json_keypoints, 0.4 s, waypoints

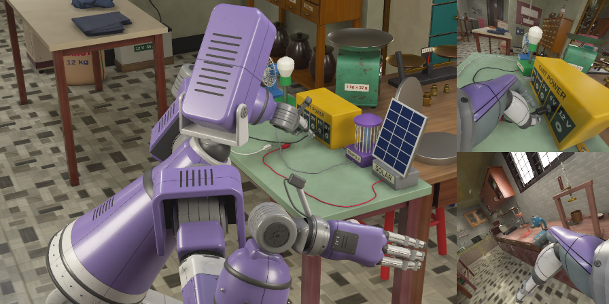R 424 -379 330, 64 60 -49, 73 -68 12, 96, tips 15 -12 123, 21 106 124, 4 106 125, -13 107 122. L 451 692 43, 65 27 -71, 37 -93 -1, 9, tips 15 -29 124, 15 -63 125, 7 -43 74, -10 -40 66. Base. Camera 118 -1437 1030, 3 90 -44, 100 -5 -3
{"right": {"points": [347.6, -450.0, 388.9, 382.1, -339.2, 323.2, 466.3, -417.8, 337.4], "thumb": [14.9, -12.0, 123.1], "index": [21.1, 105.6, 124.2], "middle": [3.9, 106.3, 125.3], "ring": [-12.6, 106.7, 121.6]}, "left": {"points": [372.7, 659.8, 128.4, 456.7, 678.2, 43.3, 445.9, 705.3, 43.5], "thumb": [14.7, -29.2, 124.4], "index": [15.2, -63.1, 125.5], "middle": [6.6, -43.5, 74.0], "ring": [-10.0, -40.1, 65.7]}, "base": [0.0, 0.0, 0.000]}

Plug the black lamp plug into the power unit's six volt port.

{"right": {"points": [347.8, -450.0, 388.9, 382.3, -339.2, 323.1, 466.5, -417.8, 337.3]}, "left": {"points": [369.4, 660.3, 125.6, 454.6, 678.7, 41.8, 444.6, 704.6, 42.0], "thumb": [14.7, -31.6, 124.4], "index": [15.2, -61.2, 125.5], "middle": [6.6, -43.5, 73.3], "ring": [-10.0, -40.2, 65.5]}}
